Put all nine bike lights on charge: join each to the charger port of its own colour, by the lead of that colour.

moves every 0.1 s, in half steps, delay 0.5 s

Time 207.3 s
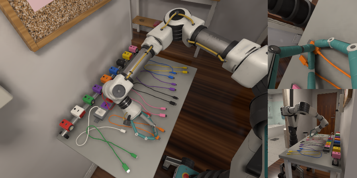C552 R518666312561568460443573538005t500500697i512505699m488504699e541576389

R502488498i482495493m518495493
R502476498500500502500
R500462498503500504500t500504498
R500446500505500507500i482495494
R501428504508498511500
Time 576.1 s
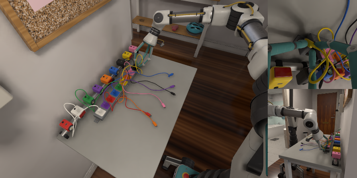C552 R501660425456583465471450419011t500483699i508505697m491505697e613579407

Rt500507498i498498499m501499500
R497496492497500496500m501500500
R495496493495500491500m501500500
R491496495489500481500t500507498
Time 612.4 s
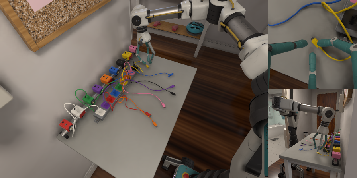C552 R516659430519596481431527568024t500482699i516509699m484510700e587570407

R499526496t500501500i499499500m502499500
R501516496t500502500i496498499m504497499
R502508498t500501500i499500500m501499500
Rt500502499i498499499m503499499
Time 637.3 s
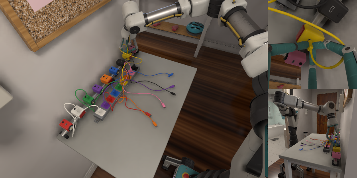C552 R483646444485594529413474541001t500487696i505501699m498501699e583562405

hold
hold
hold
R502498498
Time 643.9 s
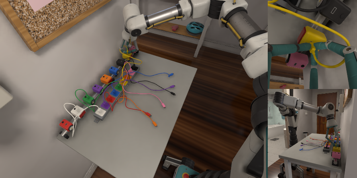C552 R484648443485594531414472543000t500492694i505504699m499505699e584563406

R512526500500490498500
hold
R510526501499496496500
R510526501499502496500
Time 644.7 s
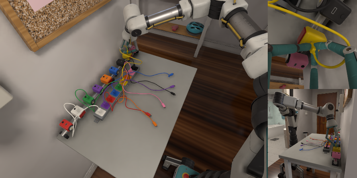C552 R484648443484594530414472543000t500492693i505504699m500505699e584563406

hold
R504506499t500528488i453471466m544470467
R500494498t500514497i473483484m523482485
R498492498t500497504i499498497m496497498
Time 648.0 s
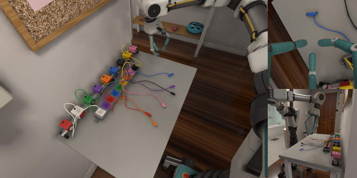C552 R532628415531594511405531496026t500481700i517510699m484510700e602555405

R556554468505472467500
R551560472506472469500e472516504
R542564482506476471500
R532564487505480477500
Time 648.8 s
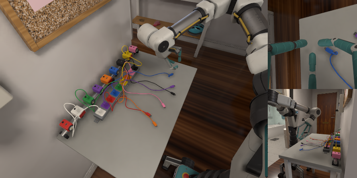C552 R556643405560575530432567469026t500481700i517510699m484510700e597559406

R502502498
hold
hold
hold
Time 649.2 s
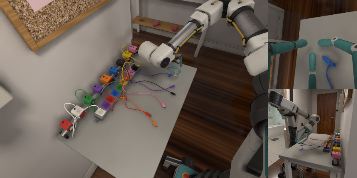C552 R559651405563569536440573466026t500481700i517510699m484510700e592562406

hold
R500498498
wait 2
R492504501t500502499i499499500m502499499
R485510506t500507498i494496498m507496498
R475520512500498500500t500501500i499499500m501499500
R470528515t500502500i498499500m502499500
R470538515t500497501i502501501m497502501
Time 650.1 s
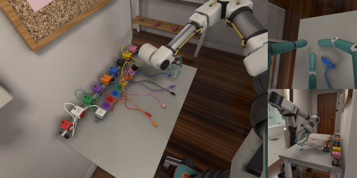C552 R559652405563568537441573466026t500481700i517510699m484510700e591563406

R475542512500498502500e465514497
R483544507
R492540501500496500500
R496532499
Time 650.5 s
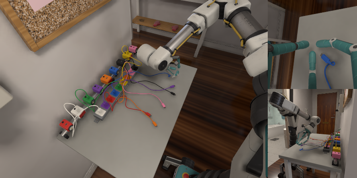C552 R557654407564568537441573466017t500485699i514508698m488507698e589564406

R500522498t500503500i498499500m502499500
R502512498t500505500i496498500m504497500
R503504495500500502500t500505500
Rt500505500i496499501m504499501
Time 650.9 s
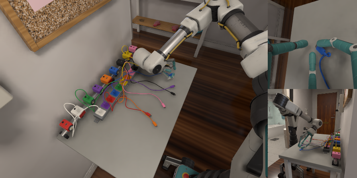C552 R552661409563568537442573465022t500483700i515509699m485509699e583566406

Rt500505500i501502501m500502501
R502502498t500505500m500503500
Rt500505500
Rt500505500m500503500
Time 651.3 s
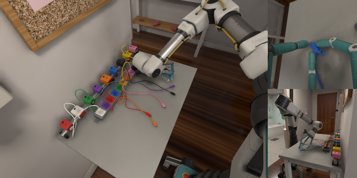C552 R551666409563568538442574464016t500486700i513507699m487506699e580568406

Rt500503498i496500499m505500499
Rt500507496i490497497m511497497
Rt500508497m511496497
Rt500508498i489496497m512496497
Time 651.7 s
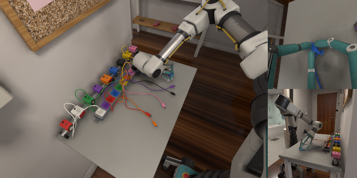C552 R552666409562568538442573465009t500492700i512505699m488504699e581568406

Rt500508497i487496496m513496496
Rt500509496i486495495m514495495
Rt500510496i485494494m515494494
R502492500t500511496i484493494m516494494
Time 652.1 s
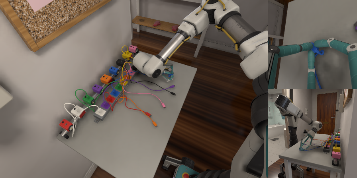C552 R552666409562568538442573465006t500495699i511504699m489503699e581568406

R498480502
R495468507497498507500
R488462514492494513500
R483462521487490522500
R478466527482488529500
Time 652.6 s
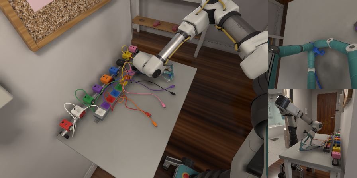C552 R552666409562568538442573465004t500497698i511503699m490503699e581568406

R474470530479486533500
R472474532475486536500
R470478533475486536500
R469482535473486534500e580524496
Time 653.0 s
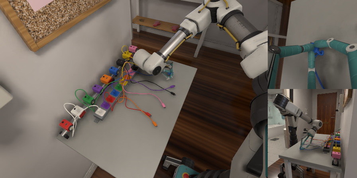C552 R551663411560571538440571462003t500498698i511504699m490504699e584566406

R467484535473484534500
R467486535473484534500
R464486533473484534500
R464488533471486535500
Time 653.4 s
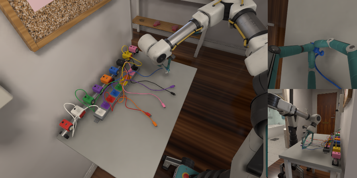C552 R545659415543585532432553450003t500498698i511504699m490504699e599566407

R462490534470486533500
R462492534470486533500
R462494532468484531500
R460494530468484531500
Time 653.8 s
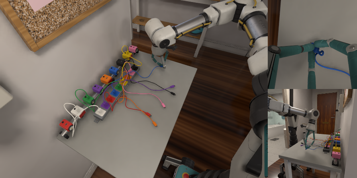C552 R538657421523595519429530436003t500498698i511504699m490504699e612569407

R460496530468486531500
R458498528468486529500
R458498528466486529500
R455500527466486527500e437492509
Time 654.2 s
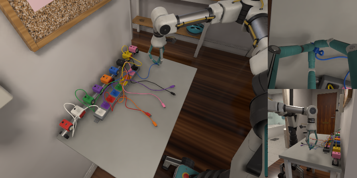C552 R530657426503600502431504427003t500498698i511504699m490504699e618571406

R455502525466486527500e417500512
R453502523465486525500
R452504519465486525500
R454504515467486523500
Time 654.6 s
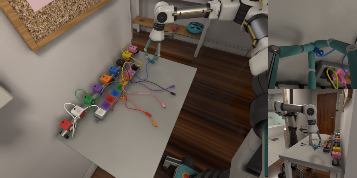C552 R522656430486597482440477424003t500498698i511504699m490504699e616572406

R456506506473488520500
R459508496480492513500
R468506488489496508500
hold
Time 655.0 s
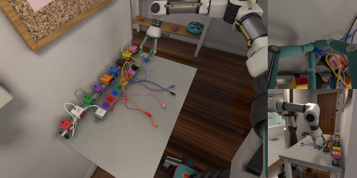C552 R513656433474588460451453427003t500498698i511504699m490504699e604571407

hold
R501498496500500500500
R501498496
hold
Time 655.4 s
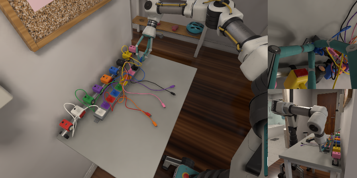C552 R504657434468575442464434434003t500498698i511504699m490504699e584578407

hold
R501500490
R496506484
R493512481502500500500
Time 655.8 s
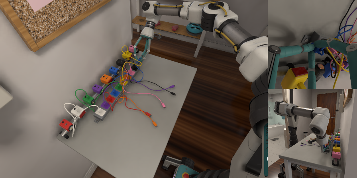C552 R503658434468574442464433435003t500498698i511504699m490504699e584578407

R493514481
R493514483502500498500
R496510484502500498500
R496506486
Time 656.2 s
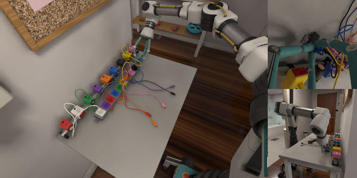C552 R502658433468574441464433435003t500498698i511504699m490504699e583578407

R496500486
R499498490
hold
hold
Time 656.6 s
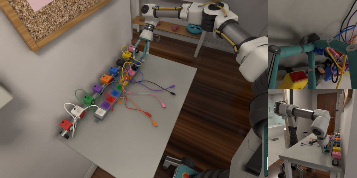C552 R501661431468575442464434434003t500498698i511504699m490504699e584579407

R499494490t500504498i492497497m508496497
R496492486t500501500i500499500m500500501e490498497
R496490486t500499500i501500500m499501500
R496490484t500499500i501501500m499502500
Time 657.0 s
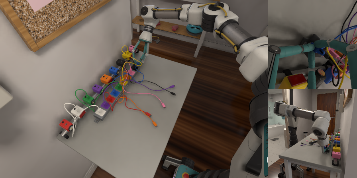C552 R500662430469575442464434434003t500498698i511504699m490504699e585579407

R493490483502500500500t500499500i501502500m498503500
R493490483506500497500t500500499i502502500m498502500
R491488481509500495500t500494499i504504500m497503500
R491488479515498492500t500493500i502503500m499502500
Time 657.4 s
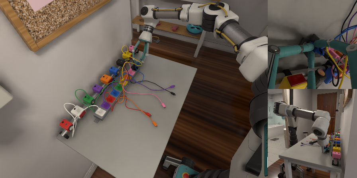C552 R500662429469576442464434434005t500497698i512504699m489503699e585578407

R491490479517498491500t500494500i500502500m501501500
R493492483519500491500i498500500m501501500
R494494485517500491500t500500501i498499500
R494494487513500494500t500502500
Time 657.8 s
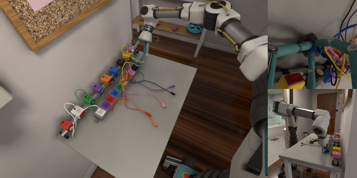C552 R500661428469576443463436433012t500491699i514505699m487505699e586577407

R497496490509500495500t500503500i499500500
Rt500505499
Rt500506499
Rt500507499
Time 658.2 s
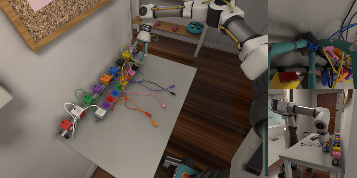C552 R499660426473583451460444427022t500481699i515508699m486507699e589574407

R499496492t500507499
Rt500508499
hold
R497496490502500500500t500509498
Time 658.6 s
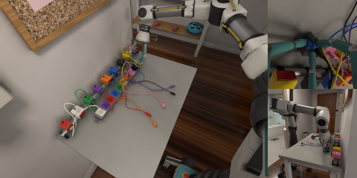C552 R499660426476587456458450424021t500480700i514508699m487508699e590572407

R496494486509500495500e492490499
R494492485517498491500t500509497e495480497
R491490481523498489500t500509497
R491492481525500488500t500510497
R493492481527500488500
R493494481523500491500t500511497
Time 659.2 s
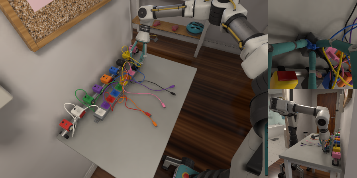C552 R499660426476587457458451424020t500482700i514508699m487508699e591572407

R493496483517500493500
R494496487510500497500t500503499i496498500m504498500
R496498488t500502499
Rt500501499i496498500m504498500
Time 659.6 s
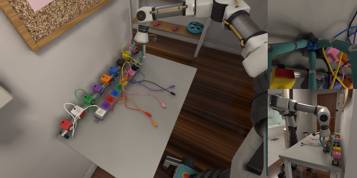C552 R499660426482593469455465418020t500482700i514508699m487508699e591568407

Rt500502499i496498500m504497500
Rt500502499i496498500m504497500
Rt500502499i496498500m504497500
Rt500501499i496498500m505498500
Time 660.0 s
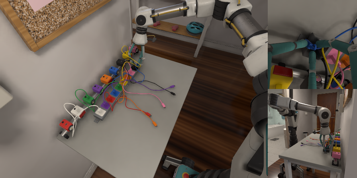C552 R498660425486597479454475415017t500481700i511507699m489507699e592566407

Rt500501500i496498501m505498500
Rt500501500i496497500m506497500
Rt500501500i494497499m507497499
Rt500506499i493496497m508496497
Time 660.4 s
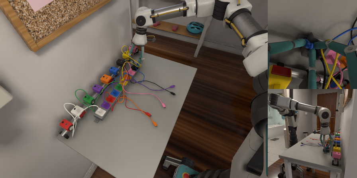C552 R498660425486597479454475415012t500478700i506504699m493504700e591565407

Rt500517495i481490491m519490490
Rt500528490i468483481m533482480
Rt500533487i460480475m540479474
Rt500525491i466484481m534484481
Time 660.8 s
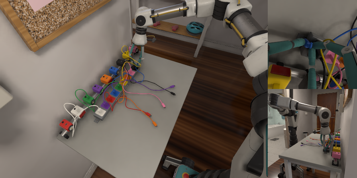C552 R498660425486597479454475415010t500476700i505502701m495502701e591565407

Rt500519494i472488486m527488486
Rt500513496i478492490m521492490
Rt500508498i485496494m514496494
Rt500505499i488498496m510497496
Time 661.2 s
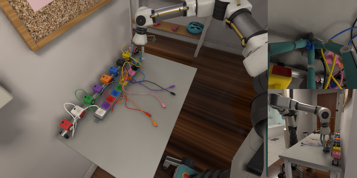C552 R498660425486597479454475415005t500481698i504498699m497498699e592566407

Rt500507499i487497495m512496495
R499498494t500508498i485496494m513496494
R499498496t500510498i484495494m515495494
Rt500511497i482494493m516494493
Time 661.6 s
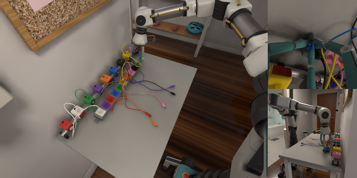C552 R498660425486597479454475415005t500481698i504498700m497498699e592566407

R502498498t500512497i481493492m517493492
Rt500513496i480492491m519492491
Rt500514496i479491490m520492491
Ri477490489m521491489
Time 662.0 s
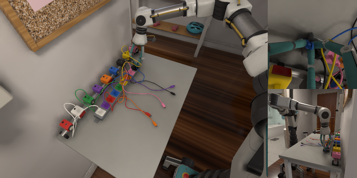C552 R498660425486597479454475415006t500480699i505499700m497498699e592565407

Rt500515495i476489488m523490489
Rt500516495i475489488m524489488
Rt500517494i473488486m525489487
R502496498t500518494i472487486m526488486
R507488503t500519494i471486485m528487485
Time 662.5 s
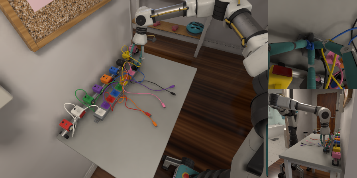C552 R498660425486597479454475415005t500481698i505499700m497499699e592566407

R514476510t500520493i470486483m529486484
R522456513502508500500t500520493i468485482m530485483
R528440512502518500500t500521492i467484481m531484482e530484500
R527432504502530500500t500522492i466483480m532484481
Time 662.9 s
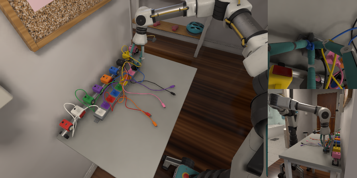C552 R498660425486597479454475415004t500482698i504499700m497499699e592566407

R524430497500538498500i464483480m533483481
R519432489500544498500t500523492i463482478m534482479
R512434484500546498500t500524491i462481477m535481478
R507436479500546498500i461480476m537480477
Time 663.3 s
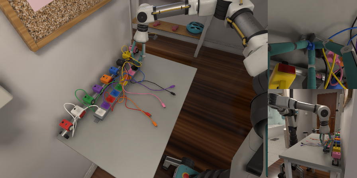C552 R501656427486597479452475416003t500484697i505500700m498499699e594565407

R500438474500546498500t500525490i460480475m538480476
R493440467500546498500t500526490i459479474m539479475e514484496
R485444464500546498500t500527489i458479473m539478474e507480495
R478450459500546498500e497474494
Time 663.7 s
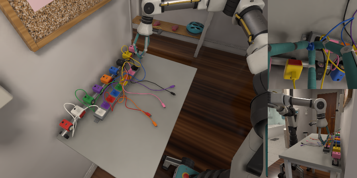C552 R504644428482597483434476429002t500485697i505500700m498500699e602562406

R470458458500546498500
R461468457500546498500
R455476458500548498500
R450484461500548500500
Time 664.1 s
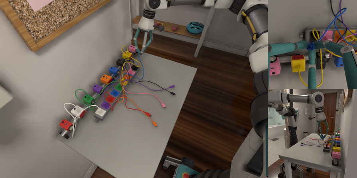C552 R504634424479597489417476449001t500485697i505500700m498500699e607560406

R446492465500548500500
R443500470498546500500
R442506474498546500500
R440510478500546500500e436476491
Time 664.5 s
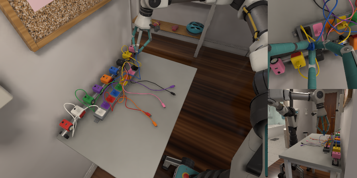C552 R498628418478597495406478474001t500486696i505500700m498500699e606556405

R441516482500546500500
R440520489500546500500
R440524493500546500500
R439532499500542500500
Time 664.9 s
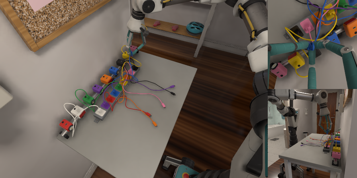C552 R489627413478598501402478501001t500486696i505500700m498500699e598552404

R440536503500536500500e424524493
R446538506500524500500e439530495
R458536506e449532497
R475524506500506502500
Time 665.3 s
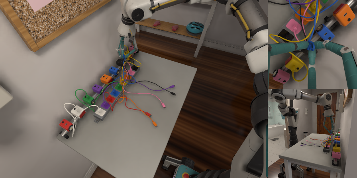C552 R479630410480598506406479528001t500486696i504500700m498500699e587548402

R490510501500502502500
hold
hold
hold
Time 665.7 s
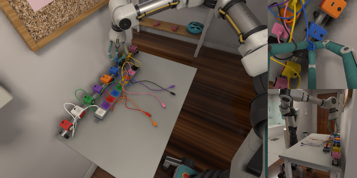C552 R469637412482598510413480546001t500486696i504500700m498500699e574550400

R499500494498500502500
R497504490495500505500
R494508487489500510500
R494514487484500512500
R494518489482500513500
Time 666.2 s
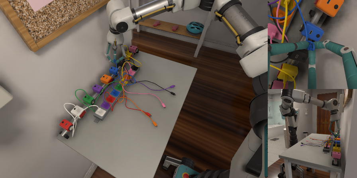C552 R466639412481598510414479547001t500486696i504500700m498500699e571552400

R497520490480502515500
R497516492484500512500
R501512496487500510500
R500506498493500507500
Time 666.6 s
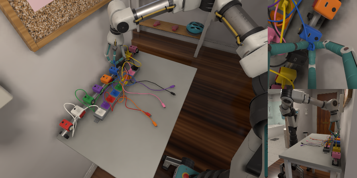C552 R465640411478597506415478548001t500486696i504500700m498500699e572553401

R500506498
R500506498
R500504498500500500500
R501504496
